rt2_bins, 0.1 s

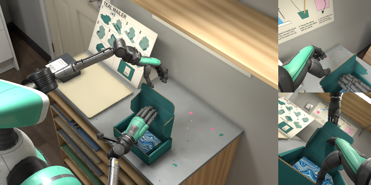R 573 16 919, 73 20 -66, 63 17 75, 96, tips 10 -37 104, 21 118 117, 4 119 118, -12 119 114, -28 115 94. L 676 48 1071, 0 -42 -91, -97 21 -10, 42, tips 15 -19 124, 21 -76 125, 4 -76 125, -13 -77 122, -27 -79 110. Base. Camera -103 -717 2083, 47 53 -70, 75 -66 1

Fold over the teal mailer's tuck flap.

0 128 128 128 128 128 128 0 128 128 128 128 128 128 128 128 128 128 128 128 128 128 128 128 128 128 128 128 128 138 128 128 128 128 128 128 128 128 128 128 128 128 128 128 128 128 128 128
